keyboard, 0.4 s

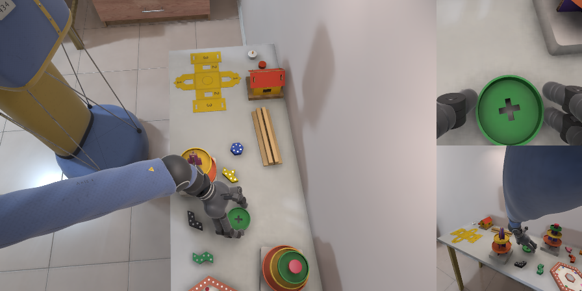R 52 996 203, 54 81 -23, -29 -9 -95, 70, tips 0 -46 177, 15 45 178, -15 49 178. Base. Camera 1038, -2 91 42, 100 2 0

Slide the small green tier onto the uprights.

> a11 r64 w13 q1 x4
